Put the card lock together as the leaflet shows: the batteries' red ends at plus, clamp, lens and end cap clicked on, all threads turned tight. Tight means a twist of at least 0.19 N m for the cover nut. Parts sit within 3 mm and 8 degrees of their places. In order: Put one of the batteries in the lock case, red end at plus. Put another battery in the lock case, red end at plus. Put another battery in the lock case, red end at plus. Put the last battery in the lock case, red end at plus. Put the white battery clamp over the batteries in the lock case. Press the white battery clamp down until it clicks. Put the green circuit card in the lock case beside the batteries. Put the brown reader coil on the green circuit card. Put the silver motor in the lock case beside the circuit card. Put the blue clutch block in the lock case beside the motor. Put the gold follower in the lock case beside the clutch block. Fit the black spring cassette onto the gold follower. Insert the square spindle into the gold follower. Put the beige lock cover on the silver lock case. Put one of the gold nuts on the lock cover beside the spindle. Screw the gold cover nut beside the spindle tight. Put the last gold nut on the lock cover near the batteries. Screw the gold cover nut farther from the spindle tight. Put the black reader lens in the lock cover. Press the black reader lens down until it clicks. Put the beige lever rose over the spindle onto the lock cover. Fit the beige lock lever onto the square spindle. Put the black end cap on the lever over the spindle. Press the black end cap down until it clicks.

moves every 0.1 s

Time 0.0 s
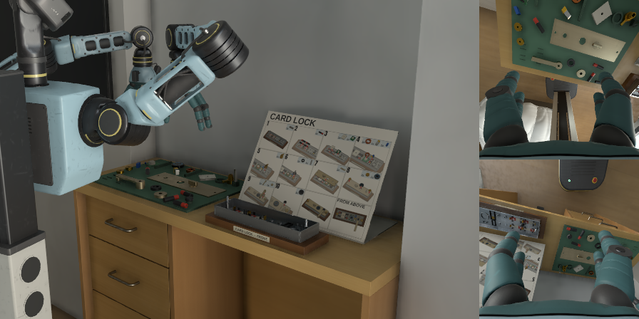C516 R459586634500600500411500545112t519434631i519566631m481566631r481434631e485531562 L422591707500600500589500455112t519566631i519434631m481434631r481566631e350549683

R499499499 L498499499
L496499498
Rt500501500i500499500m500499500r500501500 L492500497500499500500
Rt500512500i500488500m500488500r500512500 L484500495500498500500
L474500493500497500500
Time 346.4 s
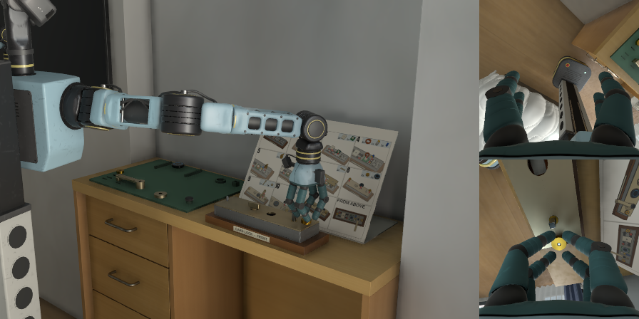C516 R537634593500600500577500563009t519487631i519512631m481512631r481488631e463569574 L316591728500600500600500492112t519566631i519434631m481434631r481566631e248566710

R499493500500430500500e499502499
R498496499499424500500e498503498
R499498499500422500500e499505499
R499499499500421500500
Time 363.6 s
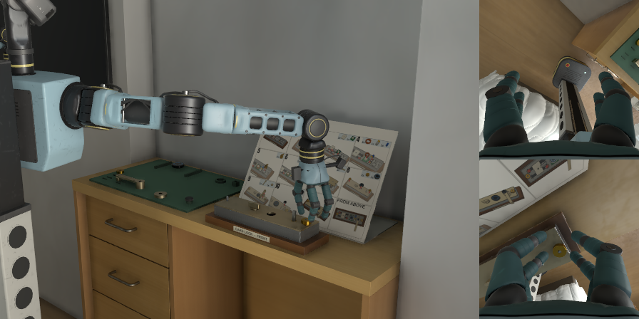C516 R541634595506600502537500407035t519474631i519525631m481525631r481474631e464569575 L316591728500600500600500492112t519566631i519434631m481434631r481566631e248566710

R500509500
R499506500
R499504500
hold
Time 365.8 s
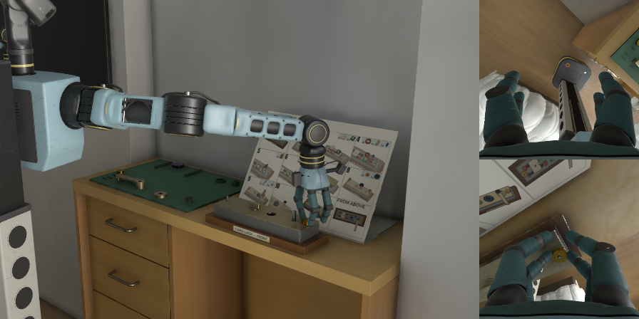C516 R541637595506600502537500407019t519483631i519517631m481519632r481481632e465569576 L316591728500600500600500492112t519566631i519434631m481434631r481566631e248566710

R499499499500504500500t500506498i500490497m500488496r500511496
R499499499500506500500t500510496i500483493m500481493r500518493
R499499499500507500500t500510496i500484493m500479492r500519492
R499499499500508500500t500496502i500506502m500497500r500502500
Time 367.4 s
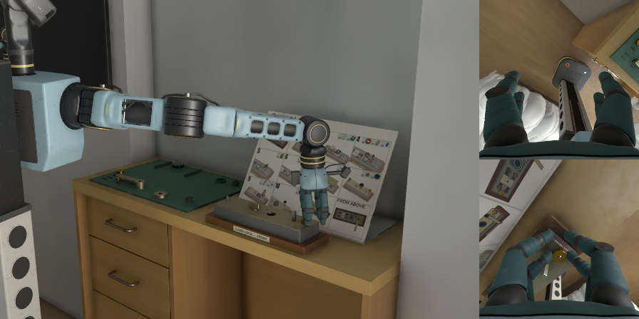C516 R542637593506600500504500400015t519484631i519515631m481519632r481482632e465570576 L316591728500600500600500492112t519566631i519434631m481434631r481566631e248566710

R499499499500509500500m500489497
R499499499500509499500r500508498
R499499499500508499500m500488497
R499499499500508500500
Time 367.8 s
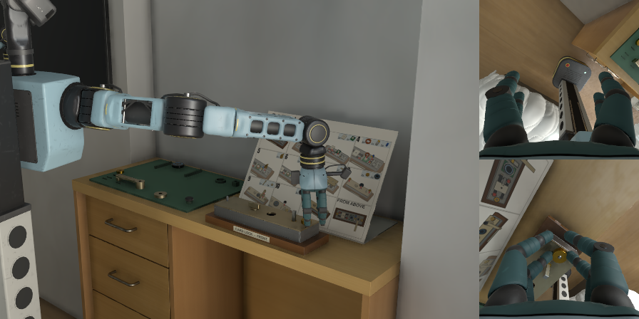C516 R542637593506600499495500400015t519484631i519515631m481518632r481482632e465570575 L316591728500600500600500492112t519566631i519434631m481434631r481566631e248566710

R499499499500508500500m500487496r500509497
R499499499500508500500
R498499499500508500500
R498499499500508500500m500486495r500510497
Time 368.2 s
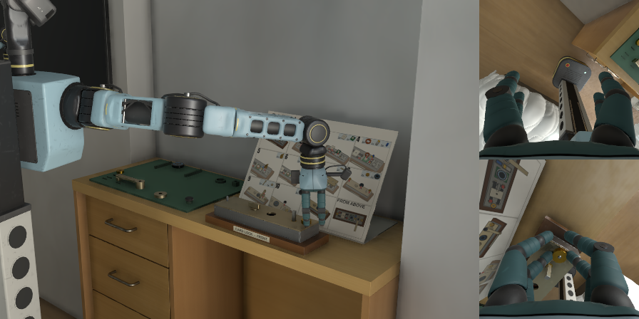C516 R542637592506600499486500401015t519484631i519515631m481518632r481482632e465570576 L316591728500600500600500492112t519566631i519434631m481434631r481566631e248566710

R498499499500508500500
R499499499500507500500
Rm500485494r500511496
hold
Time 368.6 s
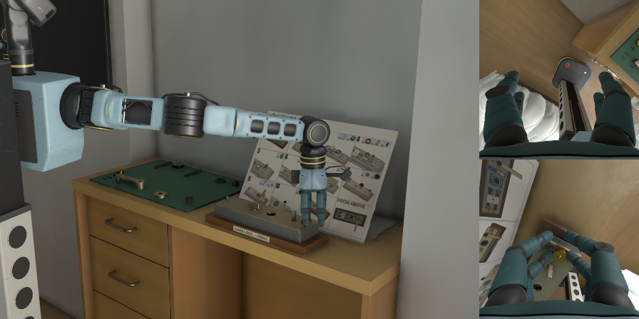C516 R542637592506600498479500402015t519484631i519515631m481518632r481482632e465570576 L316591728500600500600500492112t519566631i519434631m481434631r481566631e248566710

Rm500484494
Rr500512496
hold
R499499500500501499500m500483493
R498499500501505499500r500513495
R498499499501509500500m500482493
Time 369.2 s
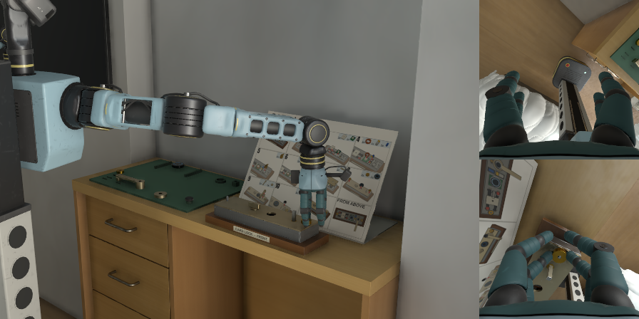C516 R541637592506600498476500403015t519484631i519515631m481518632r481482632e464570575 L316591728500600500600500492112t519566631i519434631m481434631r481566631e248566710

R498499499500509500500
R499499500r500514495
Rm500482492
Rm500481492
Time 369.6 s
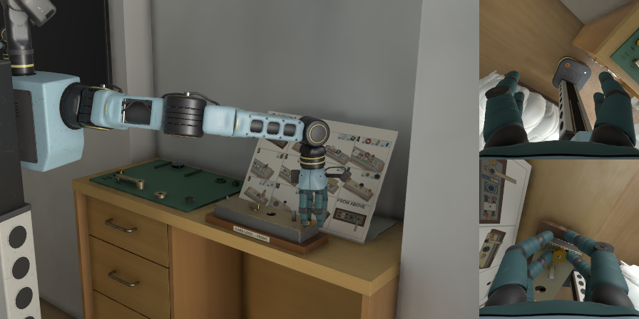C516 R541637591506600498470500405015t519484631i519515631m481518632r481483632e464570575 L316591728500600500600500492112t519566631i519434631m481434631r481566631e248566710

hold
Rr500515494
R499499500500503500500
R498499500500507500500m500480491
R498499500500509500500r500516494
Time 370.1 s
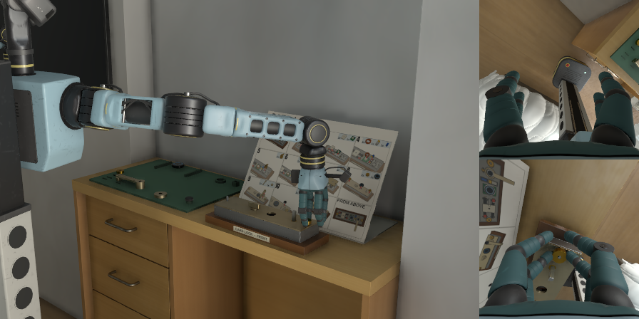C516 R541637591506600498466500406015t519484631i519515631m481518632r481483631e465570575 L316591728500600500600500492112t519566631i519434631m481434631r481566631e248566710

Rm500479491
R499499500500504500500
hold
Rr500517493
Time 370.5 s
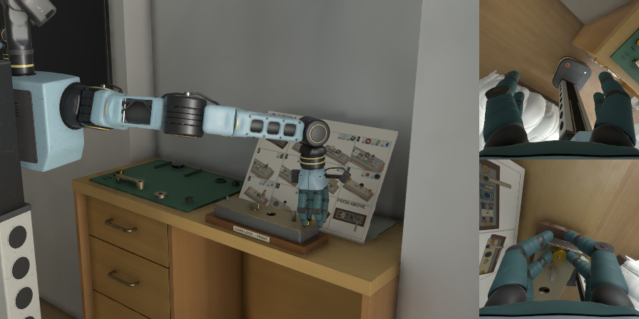C516 R541637591506600497462500407015t519484631i519515631m481518631r481483631e465570576 L316591728500600500600500492112t519566631i519434631m481434631r481566631e248566710

Rm500478490
R499499501501501500500
R498499500501505500500m500477490
R498499500500509500500r500518493
R498499500500509500500
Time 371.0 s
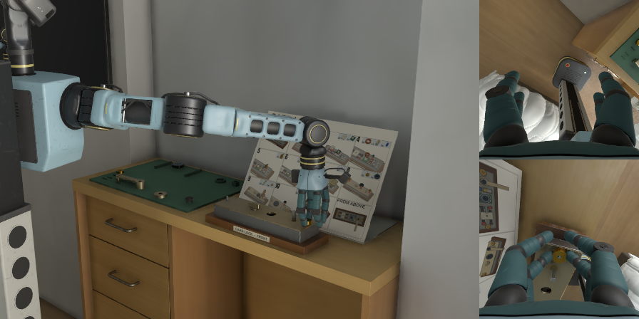C516 R541637591505600497457500410015t519484631i519515631m481518631r481483631e464570575 L316591728500600500600500492112t519566631i519434631m481434631r481566631e248566710

hold
Rm500476489
hold
Rr500519492
Rm500475489
R499499501500503499500
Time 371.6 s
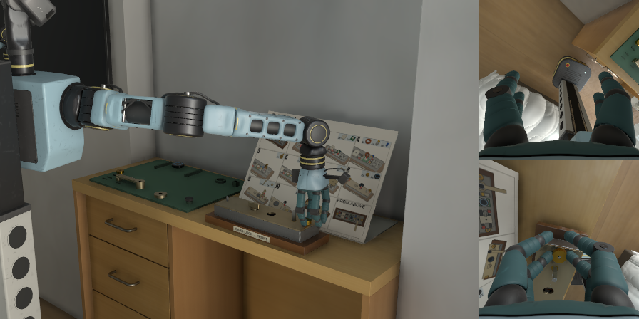C516 R541637591505600497454500411015t519484631i519515631m481518631r481483631e465570575 L316591728500600500600500492112t519566631i519434631m481434631r481566631e248566710

R498499500500508499500r500520492
R498499500500509500500m500474488
R498499500500507500500
hold
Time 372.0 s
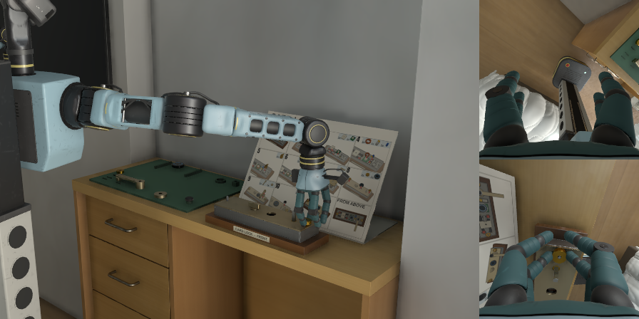C516 R541637590505600497448500415015t519484631i519515631m481518631r481483631e464569575 L316591728500600500600500492112t519566631i519434631m481434631r481566631e248566710

Rr500521492
Rm500473487
Rr500521491
R499499501500501500500
R499499501500505500500m500473487r500522491
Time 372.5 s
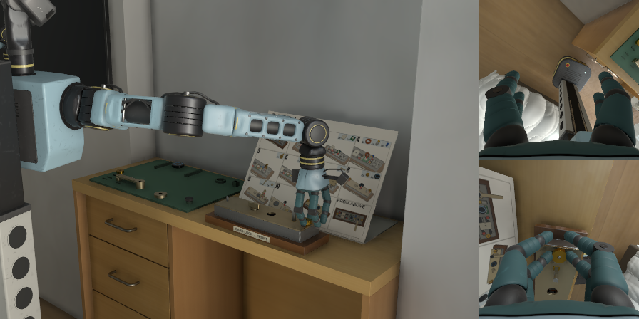C516 R541637590505600496446500416015t519484631i519515631m481517631r481483632e464569575 L316591728500600500600500492112t519566631i519434631m481434631r481566631e248566710

R498499500500509500500
R498499500500509500500m500472486
Rr500523490
hold
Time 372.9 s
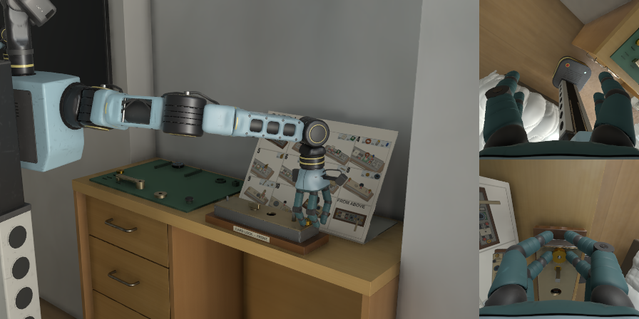C516 R541637590505600496440500420015t519484631i519515631m481517631r481483632e464569575 L316591728500600500600500492112t519566631i519434631m481434631r481566631e248566710

hold
Rm500471486
hold
R499499501500503500500r500524489
R498499501500508500500
R498499500500509500500m500470485
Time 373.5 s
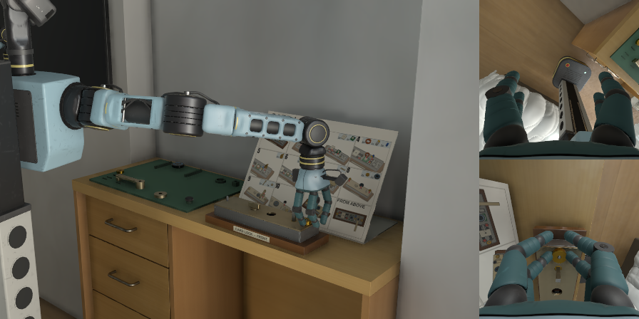C516 R541637590505600496437500422015t519484631i519515631m481517631r481483632e464569575 L316591728500600500600500492112t519566631i519434631m481434631r481566631e248566710

R498499501500507500500
Rr500525489
R499499501
Rr500525488
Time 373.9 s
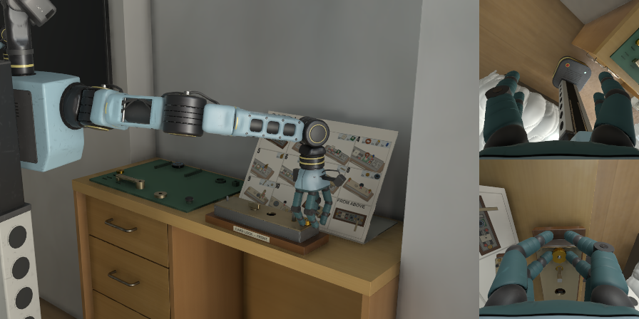C516 R540637590504600495433499426015t519484631i519515631m481517631r481483632e464569575 L316591728500600500600500492112t519566631i519434631m481434631r481566631e248566710

hold
R499499501501502499500m500469484r500526488
R498499501501506499500
R498499500500509500500
R498499501500509500500
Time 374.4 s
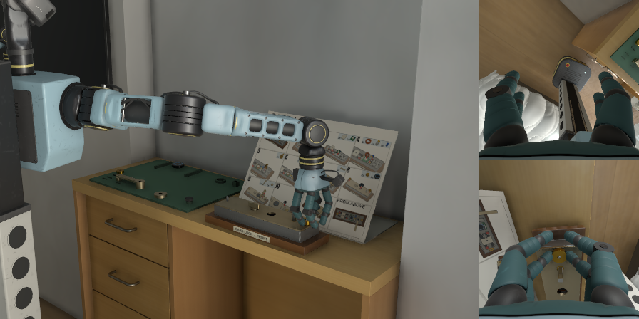C516 R540637589505600495429500430015t519484631i519515631m481517631r481483632e464569575 L316591728500600500600500492112t519566631i519434631m481434631r481566631e248566710

Rr500527487
Rm500468483
hold
hold
R498499501500505500500
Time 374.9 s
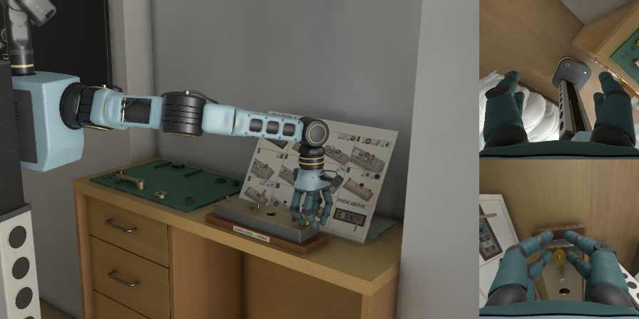C516 R540637589504600495426500432015t519484631i519515631m481517631r481483631e464569575 L316591728500600500600500492112t519566631i519434631m481434631r481566631e248566710

R498499500500509500500m500467483r500528486
R498499501500509500500
hold
Rm500467482
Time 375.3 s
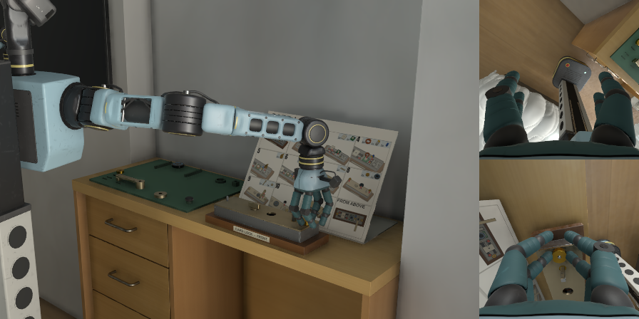C516 R540637589504600495421500438015t519484631i519515631m481517632r481483631e464569575 L316591728500600500600500492112t519566631i519434631m481434631r481566631e248566710

R499499501r500529486
Rm500466482
Rr500529485
R499499501500504500500m500466481
R498499501500508500500
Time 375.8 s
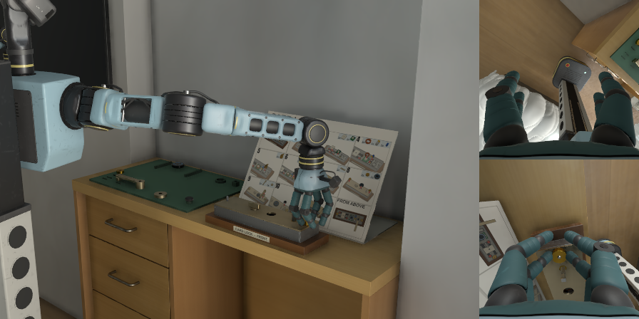C516 R540637589504600495420500440015t519484631i519515631m481517631r481483631e464569575 L316591728500600500600500492112t519566631i519434631m481434631r481566631e248566710

R498499501500510500500r500530485
R498499501
hold
Rm500465480r500530484
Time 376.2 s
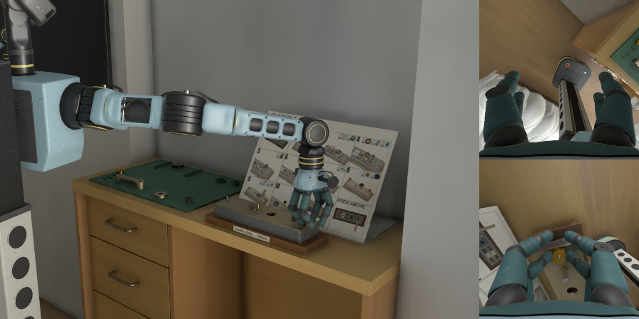C516 R539637589503600494416500446015t519484631i519515631m481517631r481483631e464569575 L316591728500600500600500492112t519566631i519434631m481434631r481566631e248566710

hold
Rr500531484
Rt500494500i500507500m500470482r500525486
Rt500490500i500511500m500475485r500520488
Rm500477485r500519488
Rm500478486r500518489
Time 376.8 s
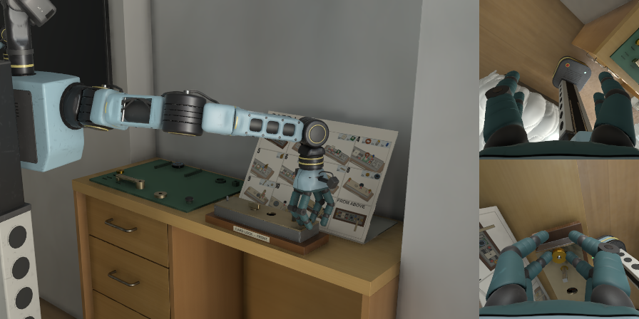C516 R539638589503600494416500446032t519476631i519523631m481517630r481482630e464569575 L316591728500600500600500492112t519566631i519434631m481434631r481566631e248566710

Rm500480488r500516491
Rm500481489r500515492
Rm500482490r500513493
R499493502m500484491r500512494
R499488502m500485493r500511496
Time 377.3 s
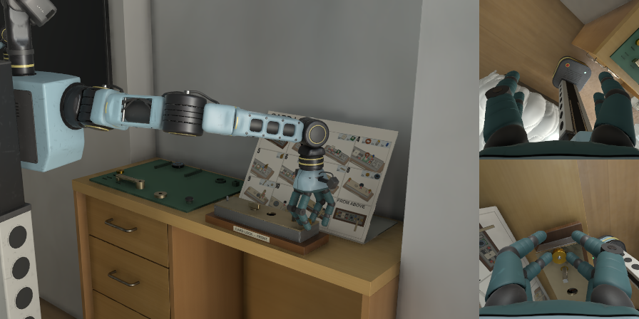C516 R539637589503600494416499446036t519474631i519526631m481518628r481482628e464569575 L316591728500600500600500492112t519566631i519434631m481434631r481566631e248566710

R498480502m500486494r500509497
R496474504501500500500m500487495r500507498
R488479511501493500500m500506503r500492503e493499490
R477485523501485500500t500506500i500495500m500506507r500496505
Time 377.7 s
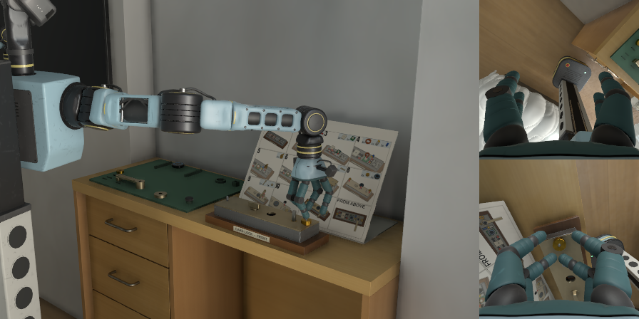C516 R538630592504600495418500443036t519474631i519526631m481509625r481487627e463567574 L316591728500600500600500492112t519566631i519434631m481434631r481566631e248566710

R463491537501475500500t500511500i500489500m500508507r500496505
R451494548500468501500r500499503
R444496555500463501500t500505500i500496500r500500501
R441498558500461501500
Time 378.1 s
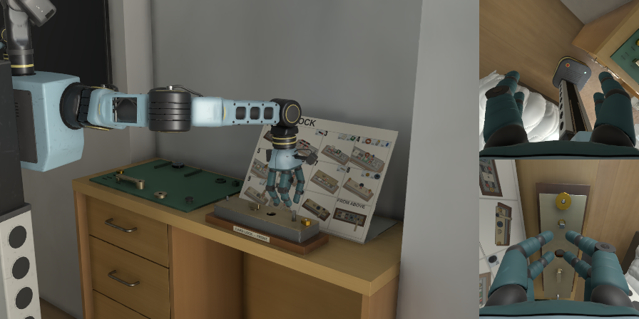C516 R523629607506600496443500418017t519484631i519517631m481514631r481484631e457565567 L316591728500600500600500492112t519566631i519434631m481434631r481566631e248566710

R441499559501461502500t500504498i500495498m500495498r500506498e491497492
R440499558501461502500t500501500i500498500m500501500r500501500e497501497
R441499558501461503500t500503499i500496499m500496499r500504499e502504501
R441499558501460502500t500505499i500493498m500493498r500507498e507504506
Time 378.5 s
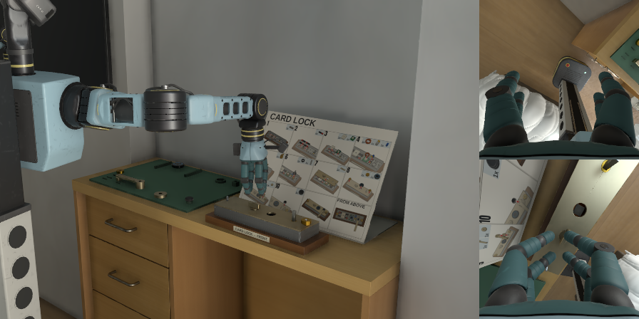C516 R504628626506600498483499401012t519486630i519515630m481512630r481487630e455565565 L316591728500600500600500492112t519566631i519434631m481434631r481566631e248566710

R441500559501460502500t500499501i500500501m500502501r500498501e513506512
R441500559500460502500
R441501559500460502500t500496501
R441501559500460502500
